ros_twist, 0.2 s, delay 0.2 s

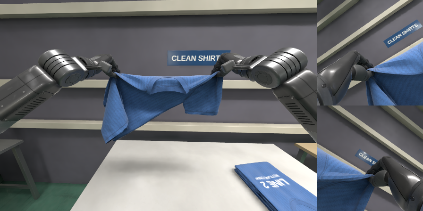R 606 -204 698, 81 16 -56, 56 6 83, 0, tips 13 43 124, 22 50 126, 3 51 127, -12 47 122, -28 49 109. L 605 215 696, 81 -16 -57, -57 6 -82, 0, tips 17 -40 125, 22 -54 127, 2 -49 126, -12 -47 122, -27 -48 109. Base. Head 3 17. Camera 91 5 719, 95 5 -30, 5 -100 0

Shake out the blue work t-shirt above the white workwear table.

right_twist: {linear: {x: -0.094, y: 0.001, z: 0.190}, angular: {x: -0.01, y: -0.37, z: 0.01}}
right_gripper: {position: 0.000}
right_thumb: {thumb_x: 0.000, thumb_y: 0.000, thumb_z: 0.000}
right_index: {index_x: 0.000, index_y: 0.000, index_z: 0.000}
right_middle: {middle_x: 0.000, middle_y: 0.000, middle_z: 0.000}
right_ring: {ring_x: 0.000, ring_y: 0.000, ring_z: 0.000}
right_little: {little_x: 0.000, little_y: 0.000, little_z: 0.000}
left_twist: {linear: {x: -0.096, y: -0.001, z: 0.189}, angular: {x: -0.01, y: -0.36, z: 0.00}}
left_gripper: {position: 0.000}
left_thumb: {thumb_x: 0.000, thumb_y: 0.000, thumb_z: 0.000}
left_index: {index_x: 0.000, index_y: 0.000, index_z: 0.000}
left_middle: {middle_x: 0.000, middle_y: 0.000, middle_z: 0.000}
left_ring: {ring_x: 0.000, ring_y: 0.000, ring_z: 0.000}
left_little: {little_x: 0.000, little_y: 0.000, little_z: 0.000}
cmd_vel: {linear: {x: 0.002, y: 0.000}, angular: {z: 0.00}}
head: {pan: 0.00, tilt: 0.00}
